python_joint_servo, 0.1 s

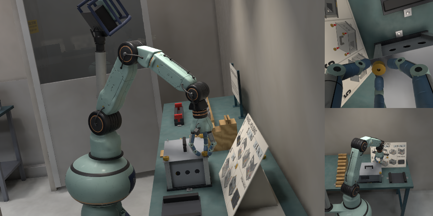R joints 32 22 97 5 55 -171, 417 -264 1013, 0 0 -100, -72 70 0, 35, tips 0 -25 147, 22 13 147, -22 13 146. Torso joints 276. Base. Camera 393 -1929 1636, -7 97 -24, 99 4 -13
arm.servo_j([0.562, 0.376, 1.692, 0.089, 0.959, -2.980])
arm.gripper.move(0.035)
arm.move_thumb(0.000, -0.025, 0.147)
arm.move_index(0.022, 0.013, 0.147)
arm.move_middle(-0.022, 0.013, 0.146)
torso.move(0.276)
base.move(0.000, 0.000, 0.000)

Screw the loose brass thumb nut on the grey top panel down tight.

arm.servo_j([0.562, 0.375, 1.693, 0.090, 0.958, -2.976])
arm.gripper.move(0.028)
arm.move_thumb(0.000, -0.020, 0.147)
arm.move_index(0.017, 0.010, 0.147)
arm.move_middle(-0.019, 0.010, 0.146)
